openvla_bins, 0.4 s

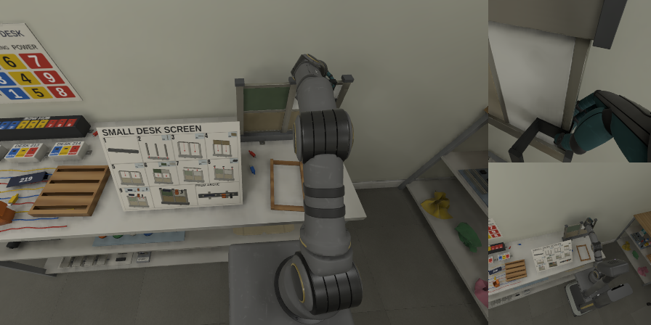R 309 -285 741, 81 29 50, -7 -82 57, 15, tips 13 24 105, 18 51 106, 3 51 105. Base. Camera 694, 0 -59 -81

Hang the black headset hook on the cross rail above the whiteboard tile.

128 128 128 128 128 128 59 128 119 130 128 134 129 128 132 129 128 128 128
